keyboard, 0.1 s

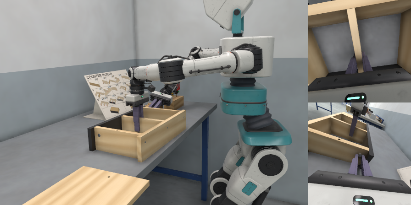R -39 356 1359, -51 42 -75, -86 -21 47, 12. L -83 370 1138, 0 100 -1, -48 -1 -88, 18. Base. Camera 420, -1 21 98, 100 3 0

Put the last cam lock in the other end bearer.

R> z15 L> x17
